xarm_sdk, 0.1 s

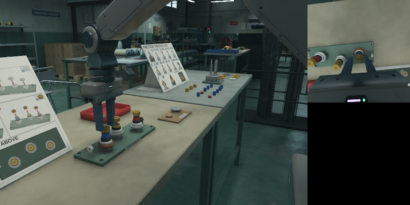R 631 52 89, -1 0 -100, 3 100 0, 35. Base. Camera 232 543 326, 44 -86 -27, -89 -46 0
arm.set_servo_cartesian([631.3, 51.7, 89.4, -180.0, -0.4, 178.3])
arm.set_gripper_position(273)
base.move(0.0, 0.0, 0.0)

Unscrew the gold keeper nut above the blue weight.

arm.set_servo_cartesian([631.4, 52.9, 82.3, -180.0, -0.3, 178.3])
